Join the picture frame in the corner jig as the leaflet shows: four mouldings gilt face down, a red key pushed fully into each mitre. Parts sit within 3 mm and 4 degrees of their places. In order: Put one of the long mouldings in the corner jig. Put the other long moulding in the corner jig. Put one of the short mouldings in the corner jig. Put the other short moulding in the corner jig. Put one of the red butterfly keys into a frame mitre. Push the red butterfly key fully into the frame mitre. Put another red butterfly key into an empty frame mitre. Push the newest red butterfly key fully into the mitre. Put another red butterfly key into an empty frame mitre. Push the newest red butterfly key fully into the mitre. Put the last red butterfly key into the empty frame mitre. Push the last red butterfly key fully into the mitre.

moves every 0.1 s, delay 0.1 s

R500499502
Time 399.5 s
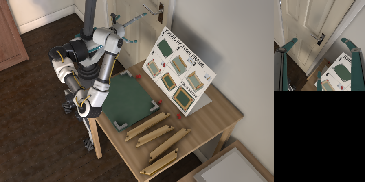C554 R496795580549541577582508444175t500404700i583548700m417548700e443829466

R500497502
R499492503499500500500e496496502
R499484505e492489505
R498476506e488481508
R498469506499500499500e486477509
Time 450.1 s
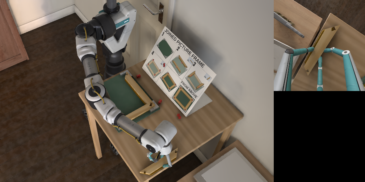C554 R532861408500600500445500583032t500473699i515513697m485513697e457793459

R500494502t500518496i494485497m505486497
R500486502
R499475502i495484496m504485497
R498465506i488490495m512490495
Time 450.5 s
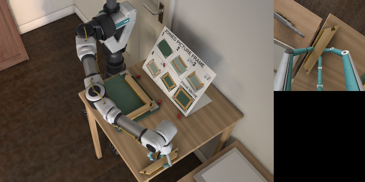C554 R531858408500600500445500583031t500471699i515512697m485511697e457792459

R495459512
R489463524
R483472537500499500500i494489497m507489497
R476483550i496487497m504488498
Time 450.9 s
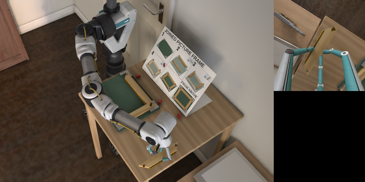C554 R529846414500600499445501583027t500472699i510513696m490512696e451788458

R472491559500498499500
R470496565
R469498567501498499500
R468498568501498500500t500519495i497486497m504487497
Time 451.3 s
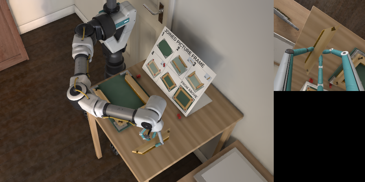C554 R519844433502600498443502582027t500472699i510512696m489512696e434790456

R468499568501498500500
R469499568501498500500
R469499568501498500500i492490496m507490496
R469499568501498500500
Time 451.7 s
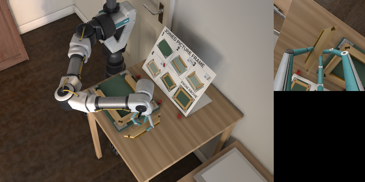C554 R509845455502600498441502581027t500472699i510512696m490512696e421793457

R469499568500498499500
R469499568500498499500e472500506
R469499568e474499505
R469499567501498500500e480498505
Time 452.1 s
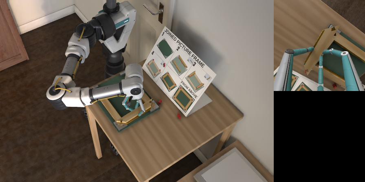C554 R498844476503600497440504580027t500472699i509513696m490513696e413793459

R469499567501498500500
R471498562501498500500
R475499554501498500500i494488497m506489497
R481499541
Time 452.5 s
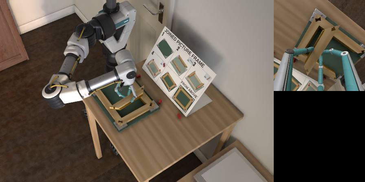C554 R490844494504600498438504578027t500472699i509513696m490513696e410792460

R488499527
R494499516
hold
hold
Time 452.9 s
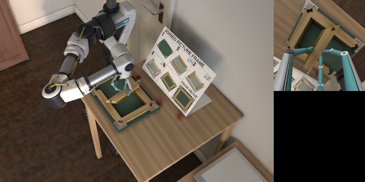C554 R485845503504600498437504578027t500472699i509512696m490512696e410792460

hold
hold
B499500500
B491502496
B477507489
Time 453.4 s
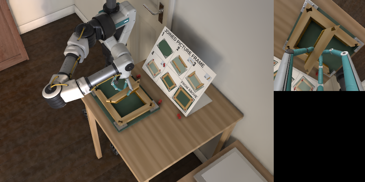C554 R485845503504600499437503578027t500472699i509512696m490512696e410792460

B462511482
B453514477
B449515476
R501499501499500500500 B452514478
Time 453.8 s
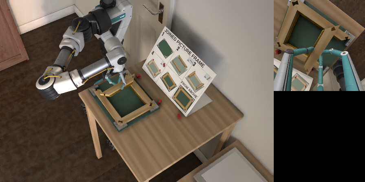C554 R474844519504600498442504581027t500472699i509512696m490512696e395792482

B462510482
B477506488
hold
hold
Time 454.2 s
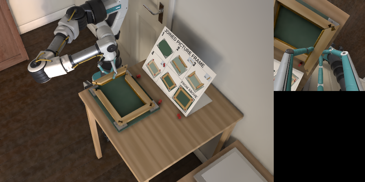C554 R465844533504600497446504584027t500472699i509512696m490512696e385792497

hold
hold
hold
hold
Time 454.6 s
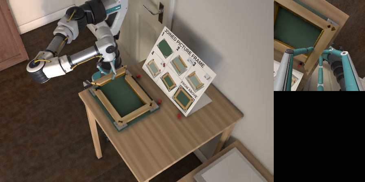C554 R465845531504600498446504584027t500472699i509512696m490512696e385792496

hold
R501498502
hold
hold
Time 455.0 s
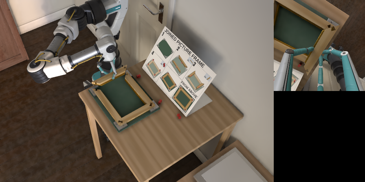C554 R465844531504600498446504584027t500472699i509512696m490512696e386792496

R499501501
R498505501
R498513501
R499518501
R500517501
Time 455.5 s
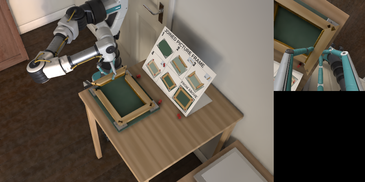C554 R464847531504600498446504584027t500472699i509512696m490512696e384794497

R501513501
R500507502
hold
hold
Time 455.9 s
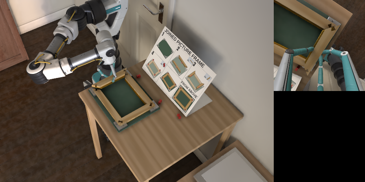C554 R464852531504600498446504584027t500472699i509512696m490512696e383796497

hold
R501500501500499500500
R500502501
R500505501499498500500
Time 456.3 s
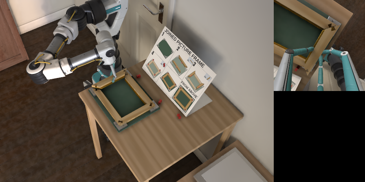C554 R464852531504600498445504584027t500472699i509512696m490512696e383796497

R500507502t500518495i493489496m506490497
R500507502
R501505501
R502503499
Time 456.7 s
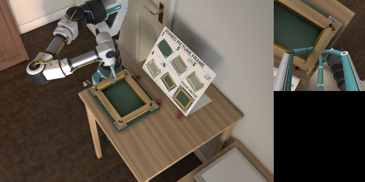C554 R464855531504600497444505583027t500472699i509513696m490512696e383797497

R503501498
R503499498
R502499499
R501501500
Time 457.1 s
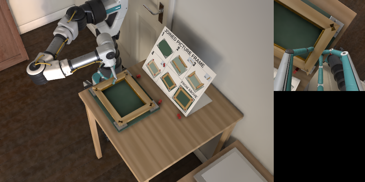C554 R465855530504600497444505583027t500472699i509513696m490513696e383797497

R501503500
R501505500
R501507501
R500508501i494487496m507488496
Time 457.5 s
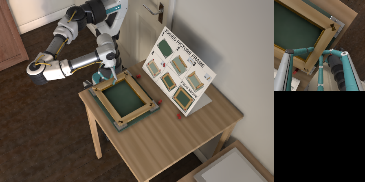C554 R465857530504600497444505583027t500473699i509513696m490513696e383798497

R500508502
R499506503
R499504503
hold
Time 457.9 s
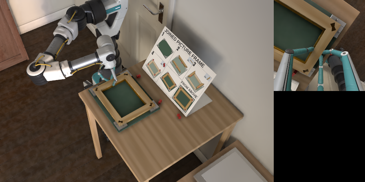C554 R465859530504600497444505583026t500472699i509513696m491513696e382799498

hold
Ri495488497m505489497
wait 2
R500500502t500509498i498494499m503494499
R500499502t500500499i499500500m501500500
Rt500499500i501500500m499500500
Rt500499500i502501500m498501500
Rt500499500i503501500m497501500
Rt500498500i503501500m497501500
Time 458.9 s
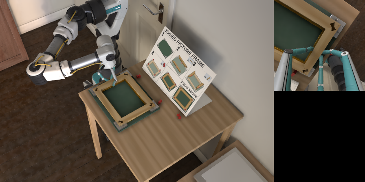C554 R464859531504600497444505583030t500469699i509514696m490514696e382799498

Rt500492500i514505502m486505502
Ri516504503m484504503
Rt500496501i515503503m486503503
Rt500501501i508500502m492500502
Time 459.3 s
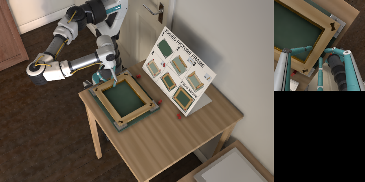C554 R464859531504600497444505583053t500462699i524518698m475518698e382799498

R501497502t500503501i504500501
R501494502t500502500i502500500
R501486502m499500500
R501476502499499499500t500502500i500499500m501499500
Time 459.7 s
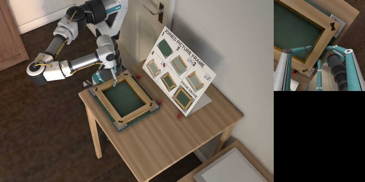C554 R465858531504600497444505583057t500464700i530518699m470517700e382799498

R504468503496496498500t500507500i495496500m506497500
R508465505493492495500t500512500i490494500m511494500
R516470509489484493500t500513500i490494500m511494500e513483494
R524479512486476492500t500501500i495497500m501499500e520486492
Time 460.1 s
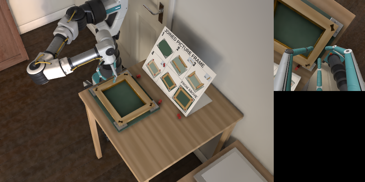C554 R466849531508599493440511579039t500474700i523513699m478513700e386794496

R525488512487475493500t500506498i494496498m507496498
R520494509491481495500t500504500i498499500m503498500
R513497506495488497500t500504499i497499499m504498499
R508499505497492499500t500507498i490494497m509494497
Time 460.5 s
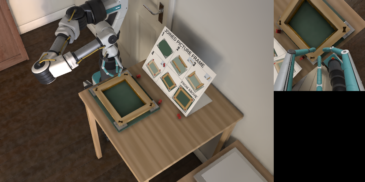C554 R474845533518597483424525560026t500481699i517510699m484509699e393791493

R506499504497494499500t500501500i499500501m500500501
R506499504497494499500t500502500i499499500m503498500
R506499504497494499500t500507498i493496498m508495497
R506499503498495499500t500498501i502501501m497502501
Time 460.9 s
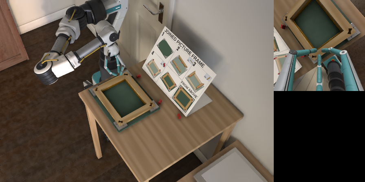C554 R476844534521596481420528553018t500484699i514508698m487507699e395791493

R506499503498495499500
R506499503498495499500t500494502m492505503
R506499504497494499500
R509499506497493500500e499476499
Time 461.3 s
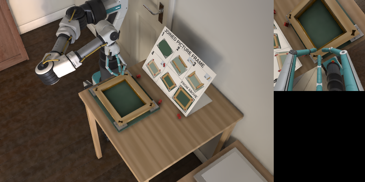C554 R478844535523595480417530548023t500482699i515509699m484509700e397792492

R510499507497492500500e495448503
R508499505498493500500e488424511
R507499503497493499500e485426515
R516499505495484500500e501450509
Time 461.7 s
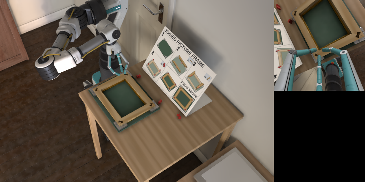C554 R481845536525595479414531539024t500482699i516509699m484509700e397771494

R528499508494474502500e518474501
R538499511495466506500e534491495
R543499512496462510500e543494494
R544499513499461514500
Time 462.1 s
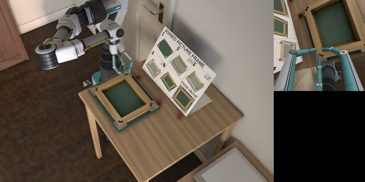C554 R490844538527594481405530512024t500482699i516509699m484509700e407764494

R543501511502463517500
R539505510505467519500
R532511508507473518500
R522518506507482516500
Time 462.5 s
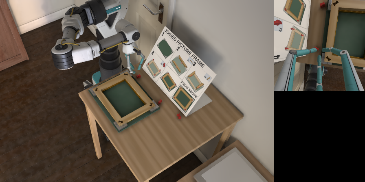C554 R502846542514599492404511473024t500482699i516509699m484509700e426765493

R513520503506490512500
R506517502504495508500
R502511502
R501505501
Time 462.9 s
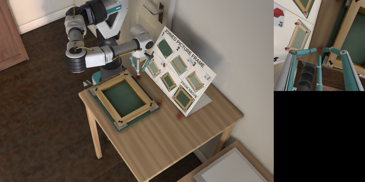C554 R506852544501600500408501462024t500482699i516509699m484509700e434770493

hold
hold
hold
R500502502500499500500
R500506502500497500500
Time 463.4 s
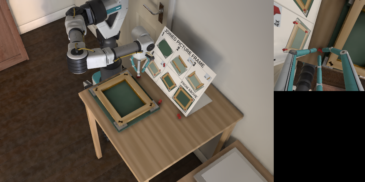C554 R506853543500600500408500461024t500482699i516509699m484509700e435770493

R500513502
R500518502500497501500
R500518502
R500514502t500502500i498499500m503498500
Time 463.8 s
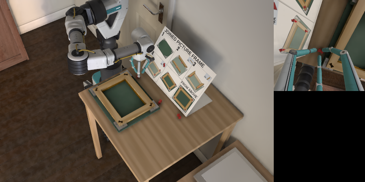C554 R506857544500600500409500459024t500482699i516509699m484509700e436773492

R500509502t500504500i496498500m505497500
R500505501t500504500
Rt500504500i496498500m505497500
R501501501t500504500i496498500m505497500
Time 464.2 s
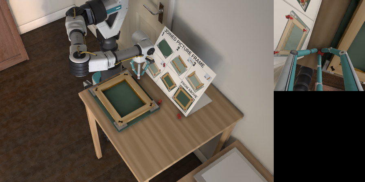C554 R506861544499600500409499458015t500486699i512507699m489507700e436775492

Rt500504500i496498500m505497500
Rt500504500i496497500m505497500
Rt500501500i498499499m503499499
Rt500506497i491495496m510494495
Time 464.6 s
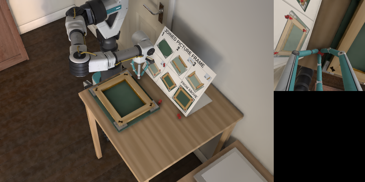C554 R506861544499600500409499458008t500489700i510506700m492504701e436775492

Rt500512495i483491492m517490491
Rt500516493i479488490m521488489
Rt500515494m521489490
hold
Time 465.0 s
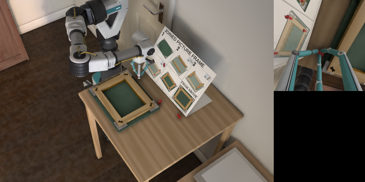C554 R506861544499600500409499458005t500491698i509505699m493503699e436775492

hold
R501497501t500513495
R501493501
R500483501500500499500e493490501
